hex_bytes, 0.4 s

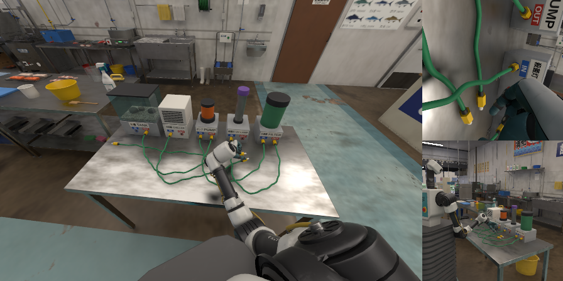R 175 591 501, 78 62 11, -31 22 93, 22, tips 15 21 124, 15 73 125, 7 43 74, -10 40 66, -22 39 60. Base. Head -24 42. Camera 659, 1 69 72, 100 -1 0

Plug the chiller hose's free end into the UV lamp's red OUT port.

87784D8EC7C17EF7C8C63800800800800800800800800800800800800800800800800800800800800
